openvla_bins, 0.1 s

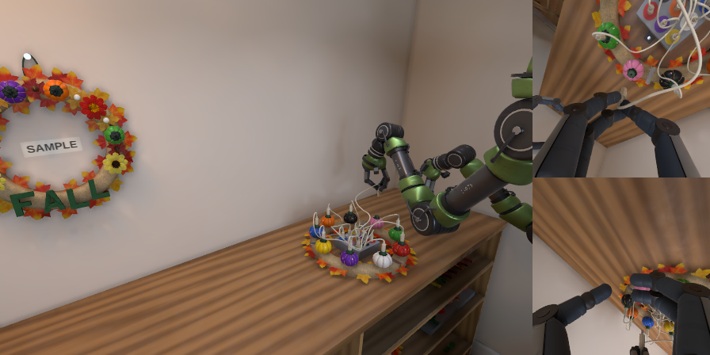R 642 59 1203, -33 79 51, 8 57 -82, 22, tips 0 -20 129, 12 19 130, -12 19 131. L 463 38 1147, 31 86 40, -90 13 42, 0, tips 0 5 144, 12 -9 146, -12 2 144. Base. Camera 630, -3 -95 -31

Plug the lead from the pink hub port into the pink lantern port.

134 130 133 121 131 116 45 128 128 128 128 128 128 128 128 128 129 134 132 125 128 131 0 128 128 128 128 128 128 128 128 128 128 128 128
